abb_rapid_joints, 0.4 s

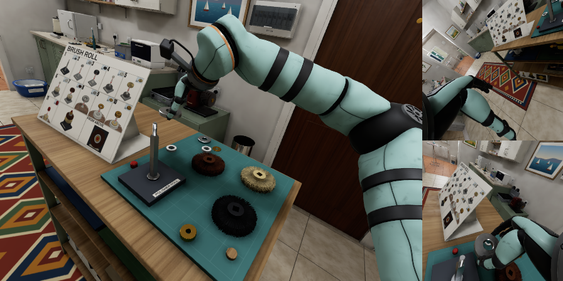R joints 127 78 -82 95 -121 86 -122, 644 -222 1071, 17 36 -92, 89 -45 -1, 31, tips 12 9 105, 13 68 105, 5 37 53. L joints 13 102 67 127 160 -134 102, 343 319 1100, 0 0 -100, -100 0 0, 81, tips 13 10 103, 18 -89 104, 3 -90 105. Torso joints 115. Base. Head -33 14. Camera 241 -51 1241, 70 -53 -48, -52 -84 17
T_ROB_R: MoveAbsJ [126.5,77.7,-81.8,95.0,-120.6,85.6,-121.5], vmax, fine, tool0;
T_ROB_R: g_MoveTo 31.1;
T_ROB_R: Set_thumb [12.4,9.0,104.5];
T_ROB_R: Set_index [12.8,68.4,105.4];
T_ROB_R: Set_middle [5.3,36.9,53.2];
T_ROB_L: MoveAbsJ [13.4,102.0,67.4,127.0,160.2,-134.3,101.8], vmax, fine, tool0;
T_ROB_L: g_MoveTo 80.6;
T_ROB_L: Set_thumb [12.7,10.3,103.3];
T_ROB_L: Set_index [17.8,-89.0,104.3];
T_ROB_L: Set_middle [3.5,-89.5,105.3];
Set_torso [115.2];
Set_base [0.0,0.0,0.0];
Set_head [-33.2,13.7];

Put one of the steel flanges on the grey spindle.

T_ROB_R: MoveAbsJ [129.3,74.0,-82.1,98.7,-123.3,89.6,-117.1], vmax, fine, tool0;
T_ROB_R: g_MoveTo 16.3;
T_ROB_R: Set_thumb [13.8,29.6,101.4];
T_ROB_R: Set_index [14.6,48.4,102.3];
T_ROB_R: Set_middle [5.2,37.0,53.1];
Set_base [-0.1,0.0,0.0];
